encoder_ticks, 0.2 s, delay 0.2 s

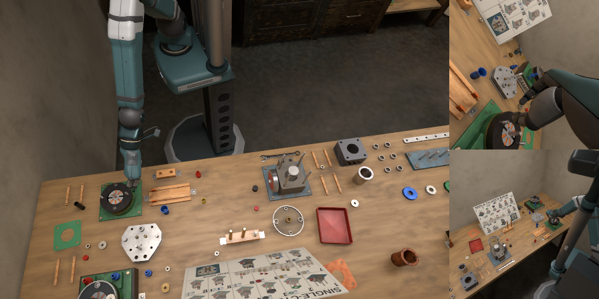R joints -59 33 114 -14 -28, 365 498 153, 35 4 -93, 16 98 10, 9, tips 15 30 124, 15 64 125, 7 43 74. Torso joints 674. Base. Camera 187 947 1014, -16 -46 -87, -94 35 -1
1380,2428,3347,1886,1731,9,15,30,124,15,64,125,7,43,74,674,0,0,2048

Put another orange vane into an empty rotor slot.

1381,2430,3345,1887,1731,9,15,30,124,15,64,125,7,43,75,674,-45,0,2036
